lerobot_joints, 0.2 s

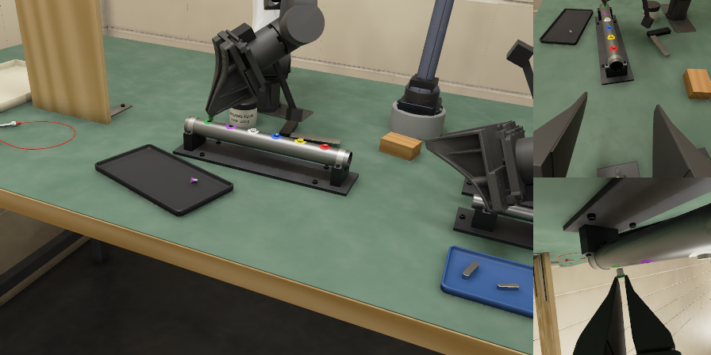R joints 39 -23 146 37 149 63, 297 -269 876, 68 -55 -48, 61 79 -5, 8. L joints 9 4 136 33 27 85, 285 92 909, -8 -89 -45, -96 18 -19, 75. Camera 977 175 1189, -79 -40 -47, -47 88 4
{"right_j1.pos": 39.1, "right_j2.pos": -23.5, "right_j3.pos": 146.0, "right_j4.pos": 36.9, "right_j5.pos": 149.0, "right_j6.pos": 63.0, "right_grip.pos": 10, "left_j1.pos": 8.6, "left_j2.pos": 4.2, "left_j3.pos": 135.5, "left_j4.pos": 33.3, "left_j5.pos": 26.9, "left_j6.pos": 85.2, "left_grip.pos": 100}

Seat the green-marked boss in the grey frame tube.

{"right_j1.pos": 39.2, "right_j2.pos": -22.9, "right_j3.pos": 146.0, "right_j4.pos": 36.7, "right_j5.pos": 149.2, "right_j6.pos": 62.6, "right_grip.pos": 6, "left_j1.pos": 8.6, "left_j2.pos": 4.2, "left_j3.pos": 135.5, "left_j4.pos": 33.3, "left_j5.pos": 26.9, "left_j6.pos": 85.2, "left_grip.pos": 100}
